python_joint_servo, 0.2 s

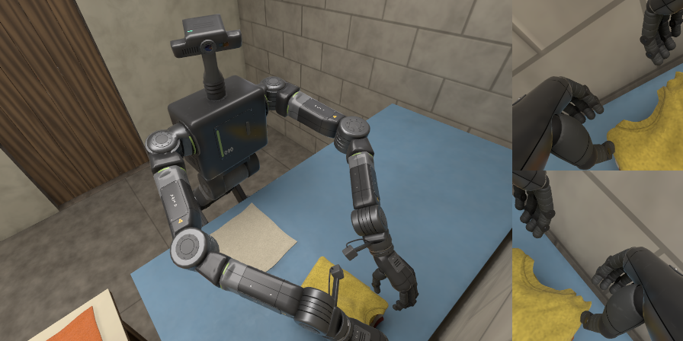R joints 74 21 -69 48 76 -47 0, 700 -131 931, 4 16 -99, 92 39 10, 39, tips 15 20 125, 21 74 125, 4 74 126, -12 75 122, -28 77 109. L joints 82 10 -92 59 51 -51 64, 675 6 928, 9 -14 -99, -100 2 -10, 40, tips 15 -19 124, 21 -74 125, 4 -74 125, -13 -75 121, -28 -77 109. Torso joints 325. Base. Camera 722 -401 1712, -59 42 -69, 65 75 -9
right.servo_j([1.296, 0.368, -1.212, 0.839, 1.331, -0.817, 0.008])
right.gripper.move(0.039)
right.move_thumb(0.015, 0.020, 0.125)
right.move_index(0.021, 0.074, 0.125)
right.move_middle(0.004, 0.074, 0.126)
right.move_ring(-0.012, 0.075, 0.122)
right.move_little(-0.028, 0.077, 0.109)
left.servo_j([1.432, 0.180, -1.606, 1.021, 0.887, -0.892, 1.121])
left.gripper.move(0.040)
left.move_thumb(0.015, -0.019, 0.124)
left.move_index(0.021, -0.074, 0.125)
left.move_middle(0.004, -0.074, 0.125)
left.move_ring(-0.013, -0.075, 0.121)
left.move_little(-0.028, -0.077, 0.109)
torso.move(0.325)
base.move(0.000, 0.000, 0.000)

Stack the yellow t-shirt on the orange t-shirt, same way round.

right.servo_j([1.251, 0.384, -1.180, 0.864, 1.315, -0.682, -0.022])
right.move_thumb(0.015, 0.019, 0.125)
left.servo_j([1.408, 0.201, -1.628, 1.063, 0.692, -0.825, 1.259])
left.gripper.move(0.041)
left.move_thumb(0.015, -0.018, 0.124)
left.move_index(0.021, -0.075, 0.125)
left.move_ring(-0.013, -0.075, 0.122)
left.move_little(-0.028, -0.076, 0.109)
